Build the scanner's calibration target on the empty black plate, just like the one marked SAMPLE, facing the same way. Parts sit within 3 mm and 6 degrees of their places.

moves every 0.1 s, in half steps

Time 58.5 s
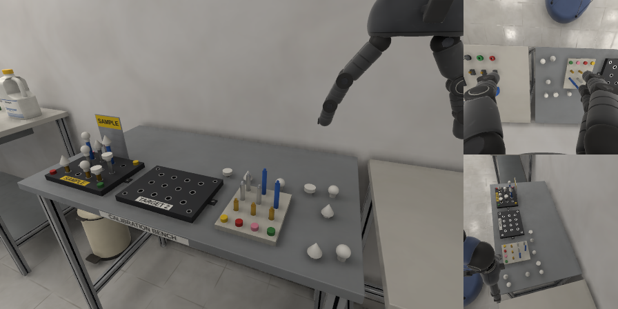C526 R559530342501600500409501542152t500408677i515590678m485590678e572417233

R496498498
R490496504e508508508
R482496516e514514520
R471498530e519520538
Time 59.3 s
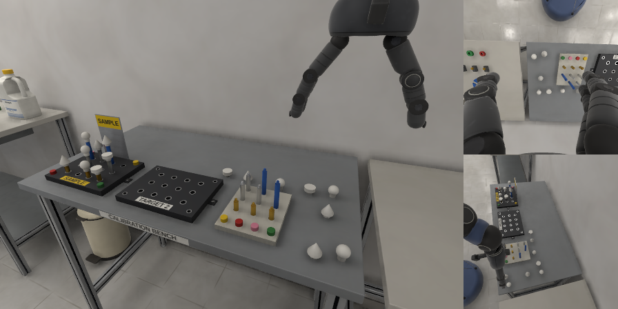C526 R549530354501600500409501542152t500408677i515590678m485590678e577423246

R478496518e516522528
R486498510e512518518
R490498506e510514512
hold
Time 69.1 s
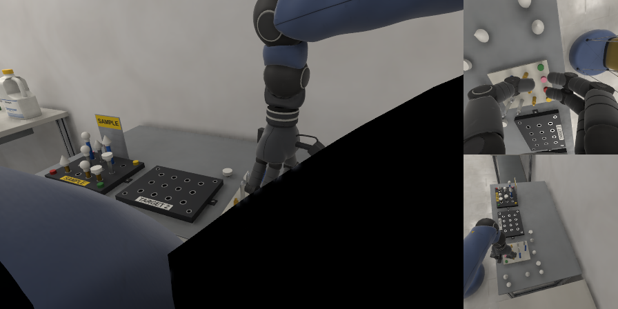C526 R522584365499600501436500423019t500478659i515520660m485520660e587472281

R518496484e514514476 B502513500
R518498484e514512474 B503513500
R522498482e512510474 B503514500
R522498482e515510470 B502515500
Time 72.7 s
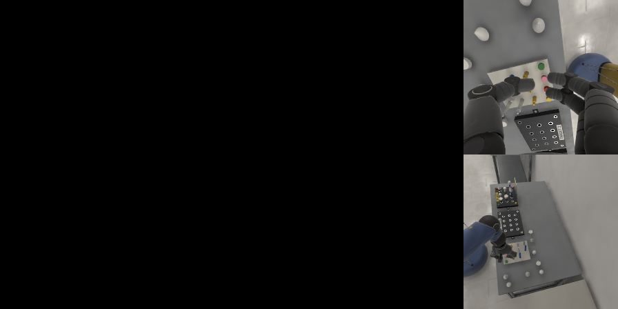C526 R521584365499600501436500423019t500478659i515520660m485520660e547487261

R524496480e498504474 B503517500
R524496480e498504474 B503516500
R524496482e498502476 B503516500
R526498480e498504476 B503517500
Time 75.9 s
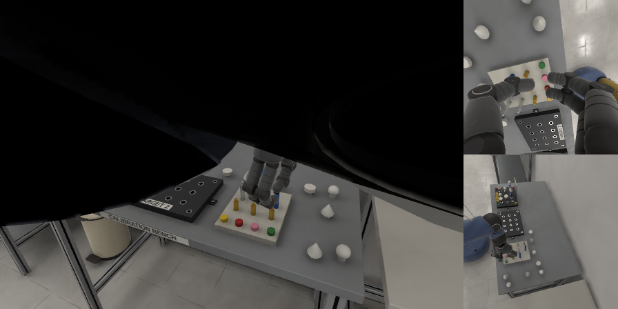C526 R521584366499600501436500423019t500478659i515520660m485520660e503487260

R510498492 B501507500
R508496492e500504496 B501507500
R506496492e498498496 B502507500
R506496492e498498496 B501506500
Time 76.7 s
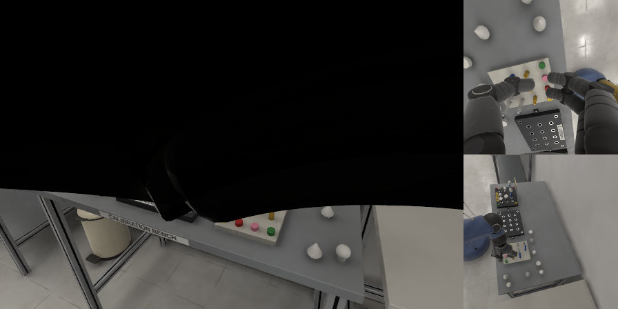C526 R521584366499600501436500423019t500478659i515520660m485520660e498487261

R502496496 B501504500
R502498496 B500503500
R502496496e500500498 B500503500
R502496494e500500500
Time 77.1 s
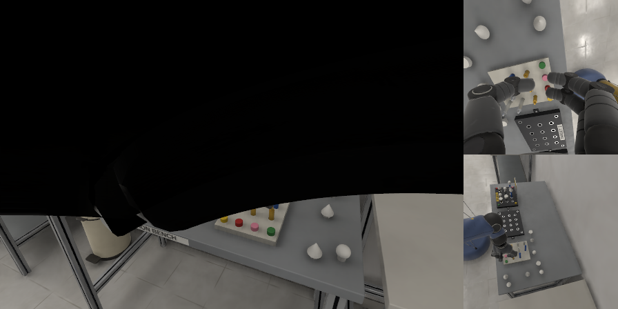C526 R521584366499600501436500423019t500478659i515520660m485520660e496487261

Re500502500 B501502500
R500498498
hold
hold
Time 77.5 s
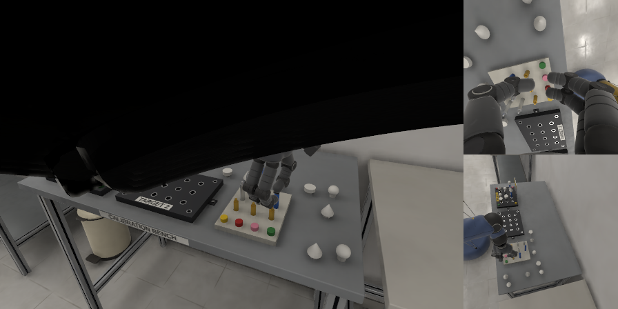C526 R521584366499600500436500423019t500478659i515520660m485520660e496487261

hold
hold
R496498500
R498506498e500500502
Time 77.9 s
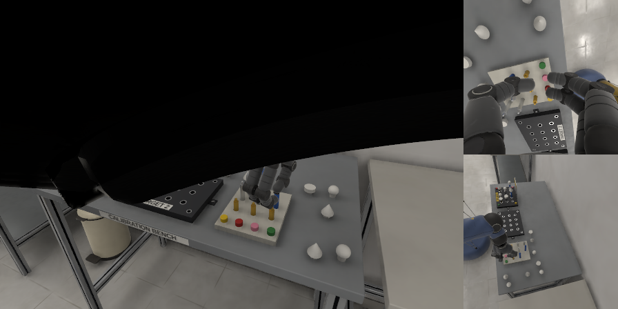C526 R521584366499600501436500423019t500478659i515520660m485520660e496487261

R500518496e498492502
R500536496e496482506
R498554494500500498500e494472512
R498558494e496474516
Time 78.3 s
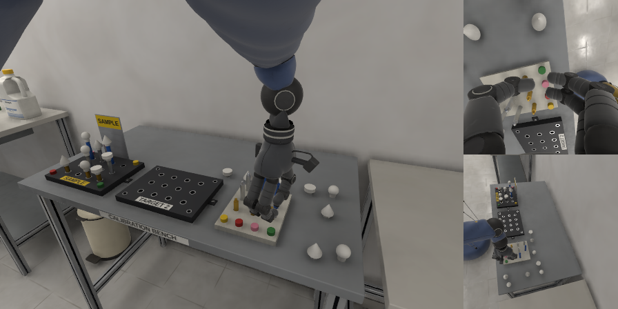C526 R521594365500600500436499423019t500478659i515520660m485520660e494481263

R500550494e498482516
R500536496e502498508
R498524498e506514502
R498512498e506516500
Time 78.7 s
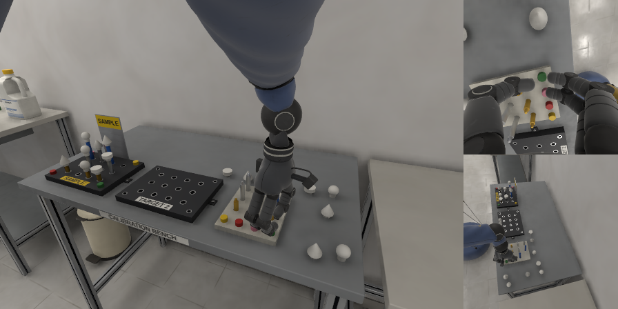C526 R522602365500600500436500423019t500478659i515520660m485520660e494479266

R496506498500498498500e504512500
hold
R496498500500500500500
hold
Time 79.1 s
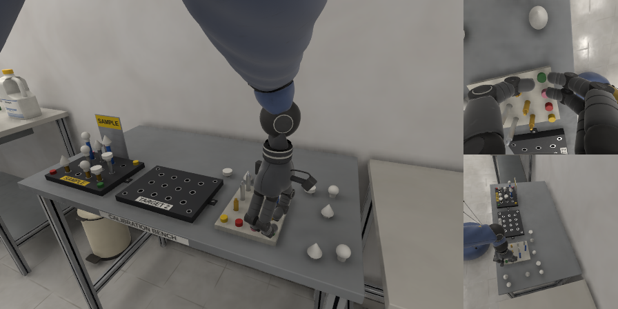C526 R522603365500600500437500423019t500478659i515520660m485520660e494480266

hold
R498496498
hold
R498502500
R498516500
R498522500
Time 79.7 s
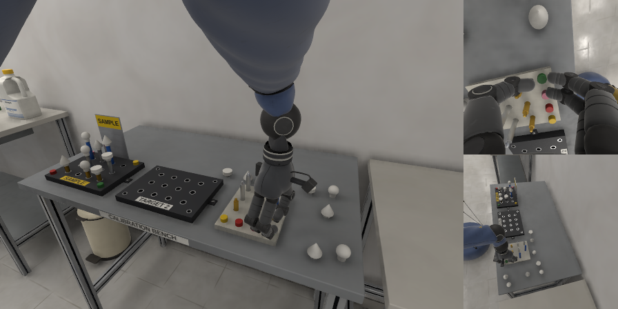C526 R522604365500600500437500423019t500478659i515520660m485520660e495481266

R498520500
R498514500
R498508498
hold
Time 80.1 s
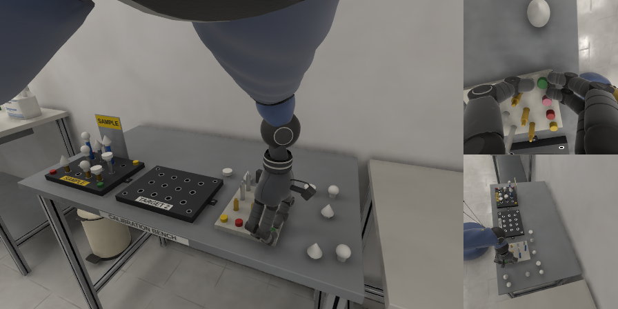C526 R522609365500600500437500423019t500478659i515520660m485520660e496483267

hold
R496496500
hold
hold
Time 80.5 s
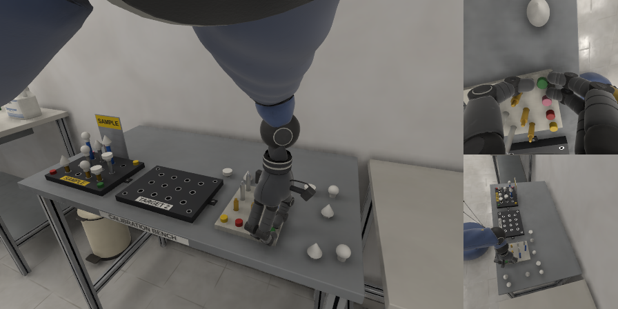C526 R522609365500600500437500423019t500478659i515520660m485520660e496483267

hold
hold
R498496498
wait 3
R498498500
R498500500
R498500498
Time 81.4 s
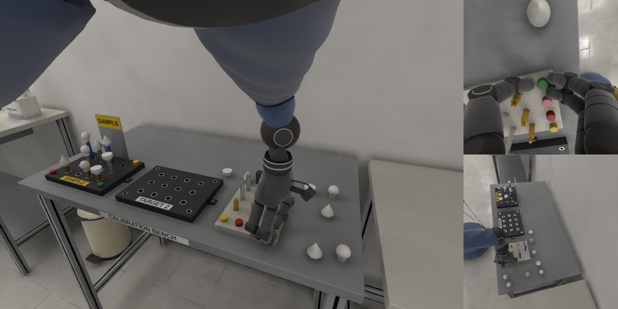C526 R522610365500600500437500423019t500478659i515520660m485520660e496483267

R498500498
hold
R496500500
hold
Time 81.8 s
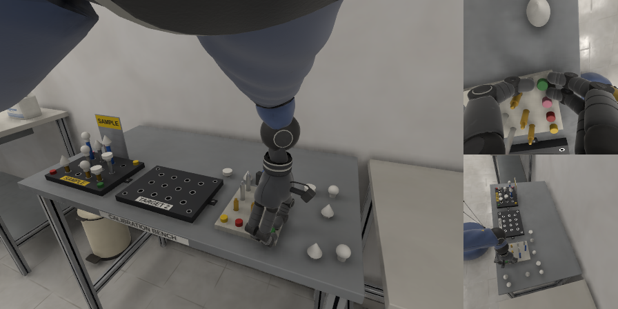C526 R522610365500600500437500423019t500478659i515520660m485520660e496483267

R498500498
R498496498
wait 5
Rt500505500i500495500m500495500
hold
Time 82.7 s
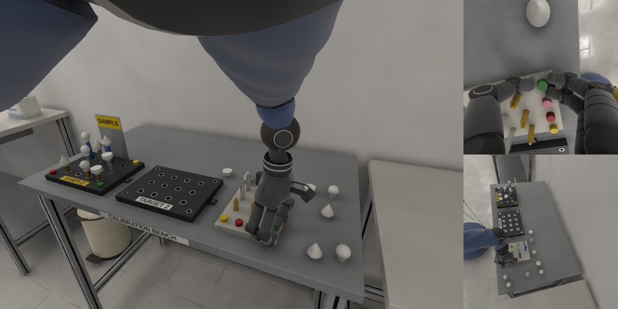C526 R522610365500600500437500423015t500481659i515518660m485518660e496483267

Rt500505500i500495500m500495500
Rt500499500i500495500m500499500
Ri500495500
Ri500495500
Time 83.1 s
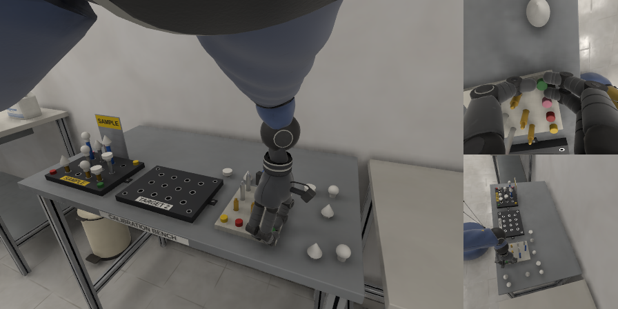C526 R522610365500600500437500423011t500481659i515512660m485516660e496483267

Rt500501500i500500499
Rt500503499i500500499m500498499
hold
Ri500499500m500497499
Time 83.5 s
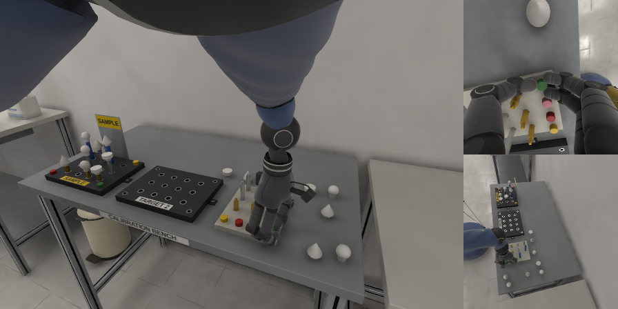C526 R522610365500600500437500423010t500482659i515513660m485516660e496483267

hold
Ri500498499
hold
R496492500
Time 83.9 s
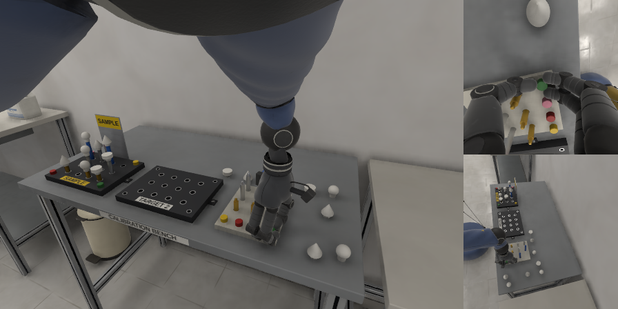C526 R522610365500600500437500423009t500482659i515512660m485516660e496483267

R496476500
R494456502
R482436506
R462434511
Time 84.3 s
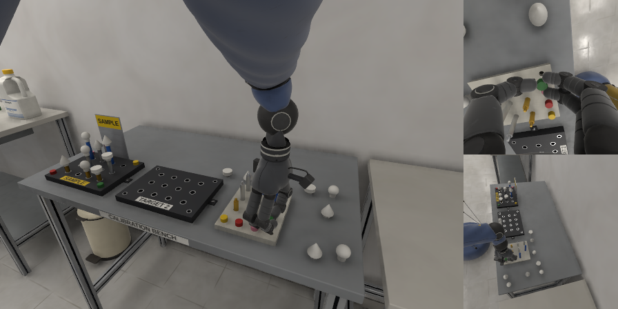C526 R520600366500600500437500423009t500482659i515512660m485516660e494479266

R434448523t500502499i500499500
R411468530498500502500t500503499m500497499
R403482534
R401492534500500504500
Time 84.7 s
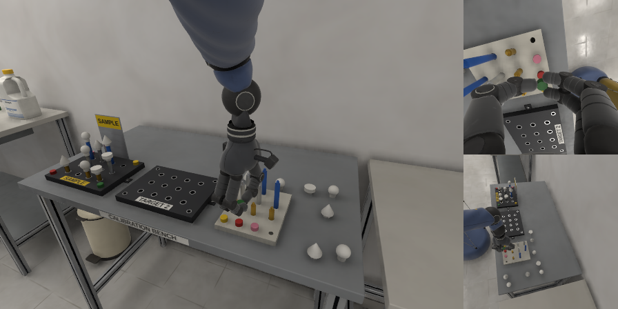C526 R501594373500600499436500423009t500483659i515512660m485516661e492472270

R401496534500500504500i500498499m500496498
R401500534500500504500i500497499
R401506534500500504500
R405512532500500504500i500498499
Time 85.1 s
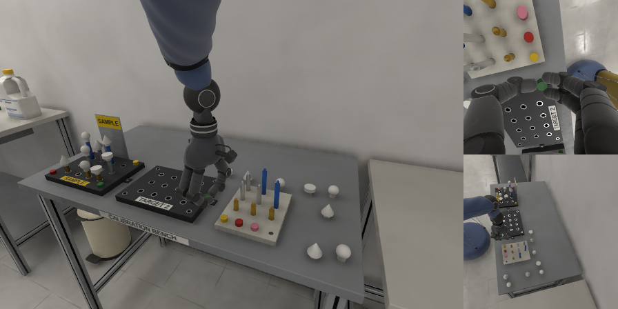C526 R480595380499600498436498423008t500483659i515511660m485516661e492466281

R417520529500500504500
R436526523
R462528511
R484524504
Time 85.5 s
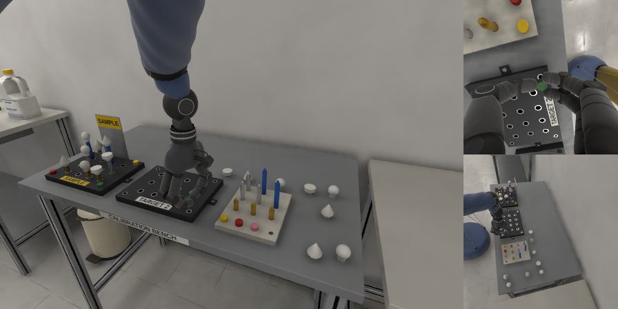C526 R469601385498600498437497423008t500483659i515511660m485516661e492464292

R494516500i500499500
R496508500
R496502500500500502500
R498498500
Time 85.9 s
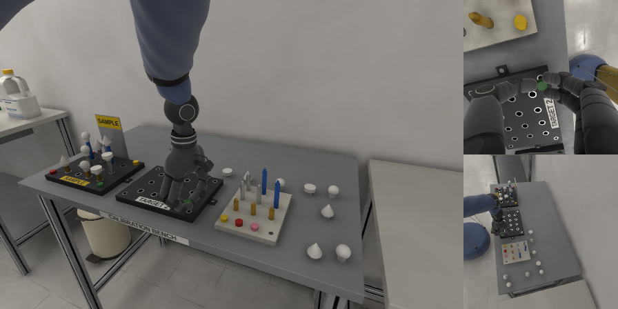C526 R469604385497600498437496423008t500483659i515511660m485516661e493465293

hold
hold
R498498500502500500500
R498502500
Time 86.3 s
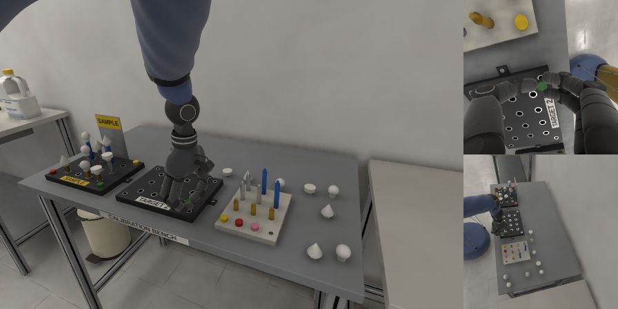C526 R469604385496600499437497423008t500483659i515511660m485516660e493466293

R498506500504500500500
R498508500
R498506500
R498506500
